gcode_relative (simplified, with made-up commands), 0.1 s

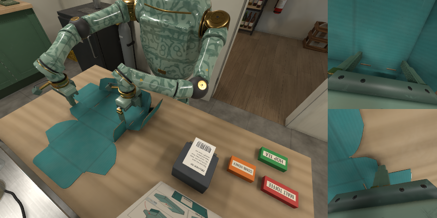R 624 -212 32, -1 -7 -100, 0 -100 7, 0. L 511 55 15, 0 -1 -100, -100 -1 0, 110. Base. Camera 830 408 550, -58 -33 -74, -52 86 2

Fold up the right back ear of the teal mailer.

T1 G91 G1 X0.0 Y6.2 Z8.8 A0.0 B0.0 C0.0 S0.3
